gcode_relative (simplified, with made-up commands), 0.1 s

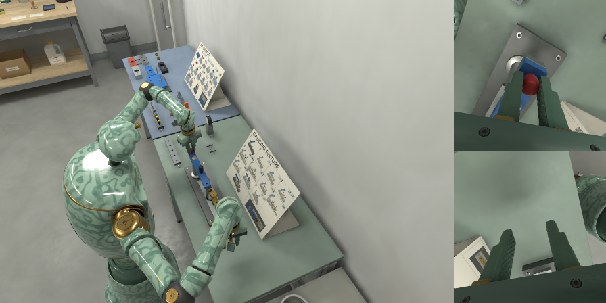R 392 -386 211, 0 0 -100, -99 13 0, 38. L 424 174 165, 1 0 -100, 95 30 1, 18. Base. Camera 182 -898 1252, 26 65 -71, 92 -39 -2

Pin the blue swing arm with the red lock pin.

T2 G91 G1 X0.0 Y0.0 Z-1.0 A0.0 B0.0 C0.0 S28.0
